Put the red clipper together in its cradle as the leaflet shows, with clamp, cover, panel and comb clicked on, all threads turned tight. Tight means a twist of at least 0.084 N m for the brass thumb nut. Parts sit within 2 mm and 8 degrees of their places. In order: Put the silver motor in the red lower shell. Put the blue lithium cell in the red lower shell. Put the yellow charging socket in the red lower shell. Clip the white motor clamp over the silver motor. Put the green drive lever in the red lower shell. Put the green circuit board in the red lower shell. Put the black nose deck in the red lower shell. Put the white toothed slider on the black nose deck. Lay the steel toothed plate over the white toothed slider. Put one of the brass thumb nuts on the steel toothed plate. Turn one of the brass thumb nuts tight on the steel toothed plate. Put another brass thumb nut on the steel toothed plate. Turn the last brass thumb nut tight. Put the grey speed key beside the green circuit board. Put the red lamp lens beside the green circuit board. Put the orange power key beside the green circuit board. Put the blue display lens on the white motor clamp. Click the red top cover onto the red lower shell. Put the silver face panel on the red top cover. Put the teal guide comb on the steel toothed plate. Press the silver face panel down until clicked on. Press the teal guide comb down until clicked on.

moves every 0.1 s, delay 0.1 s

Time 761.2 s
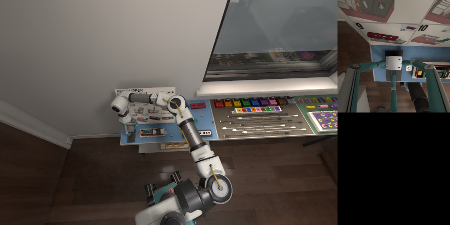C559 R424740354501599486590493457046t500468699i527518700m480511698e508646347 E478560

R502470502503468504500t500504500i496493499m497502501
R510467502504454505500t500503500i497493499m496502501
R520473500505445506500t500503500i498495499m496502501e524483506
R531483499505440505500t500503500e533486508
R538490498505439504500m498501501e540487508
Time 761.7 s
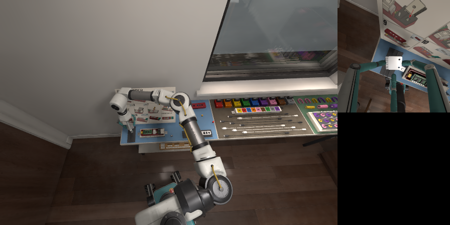C559 R428729356501600492599500512049t500467700i528517700m477513698e516639349 E478560

R543495497506438503500t500504499i496495499m500499500e544492508
R545498497506438502500m501500500e546494507
R546499496506437500500m501500500
R546499496506437499500
R546499496506437498500i495494499m501499500
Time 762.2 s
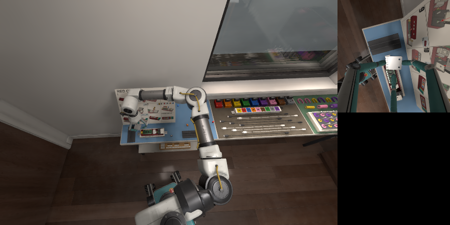C559 R447728356500600502550499587049t500467699i528517700m477514699e536636352 E478560

R546498496506438497500t500505499
R546499496506438495500e544498498
R546499497506438494500e544497496
R546500497506438493500t500503500i496495499m499500500e544496493
R545500497506440492500i497496499m498501500
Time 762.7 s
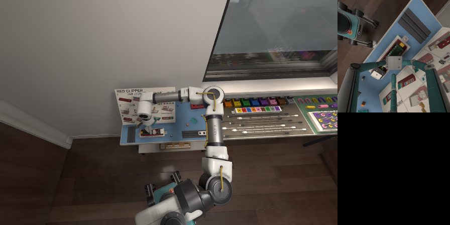C559 R465728355499599510469490594048t500468699i528517700m478513699e551634351 E478560

R540502497505447492500t500502500
R533508497504456492500
R520514500503472494500i498497499m499501500
R509517502502486497500t500504499i496495499m501500500
R502513501t500505499i495494499m502499500
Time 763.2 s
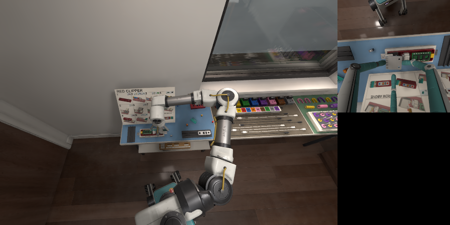C559 R480731356499599517413491548050t500467700i528517700m476514699e566635349 E478560

R500507500t500506499i492493498m504498499
Rm504498499
Rt500505499i494494498m501499499
Rt500504499i496494499m499501500
Rt500503499i498495499m497501500
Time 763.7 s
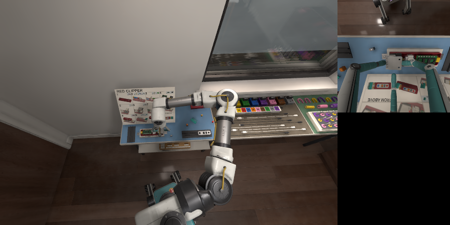C559 R481735357499598518411491545046t500468700i527517699m480512698e566637349 E478560

R499499498500499500500m497502501
R498499497500498500500m498501501
R498499497500497500500t500507499i492492498m504498500
R499500497t500508499i490492498m506497499
R499501498
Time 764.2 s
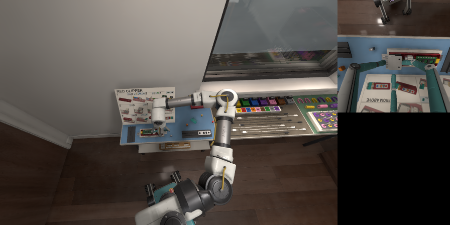C559 R481735356499598518410491542046t500468699i527517699m480512698e566637349 E478560

R500502499t500506499i493492498m501499499
R500502500t500505499i496492499m498501500
R500502500t500504499i498493499m496502501
R499501499t500503499i499494499m496502501
Rt500503500i498495499m496502501
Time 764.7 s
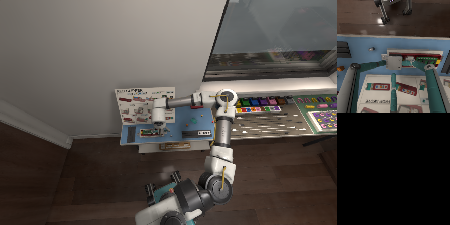C559 R481736356499598518410491542047t500468699i527517700m479512698e566638349 E478560

Rt500502500
Rt500505499i494493498m501499499
Rt500507499i493493498m504498499
hold
R500499499t500507499i493492498
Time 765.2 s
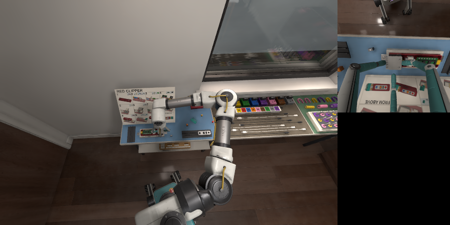C559 R480736356499598518410491542047t500468699i527517699m479512698e566638349 E478560

R500500499t500505499i494493499m500500501
R500502499t500504499i496494499m498501501
R500503499i497494499m497502500
R499503499t500502499i498496499m498501500
Rt500501500i499499500m501500500
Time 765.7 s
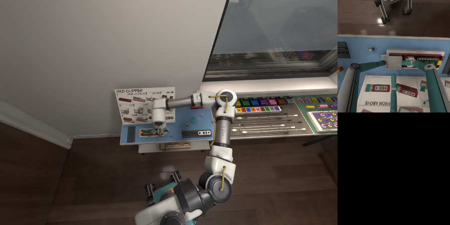C559 R481738356499598518410491542048t500467699i528517700m478513698e566639349 E478560

Rt500499500i500501500
Ri501501500m501500500
Rt500498500i502501500m498501500
Rt500498500i502501500m497501500
Rt500495500i505502500m493504500
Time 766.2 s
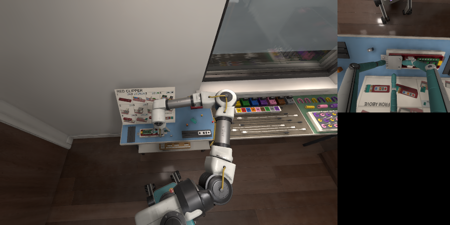C559 R480738356499598518410491542052t500465699i530519700m477513699e565639349 E478560

Rt500494500i506502500m489506501
Rt500496500i504501500m490506501
hold
Rt500499500i503501500m496502500
R500498498t500498500i504501500m497502500
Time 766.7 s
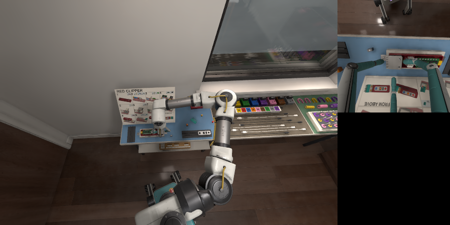C559 R480738356499598518410491542067t500459699i534520700m465520700e565639349 E478560

R500496498i505502500
R500493497
R499490497e501492498
R499486496i499500500e503492498
R499484496e505493498
R500488496e503496498
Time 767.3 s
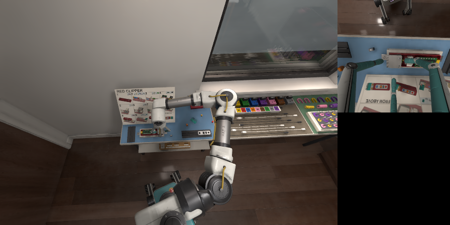C559 R480734356499598518410491542072t500458699i538522700m464521700e566636349 E478560

Re504498499
hold
hold
hold
hold
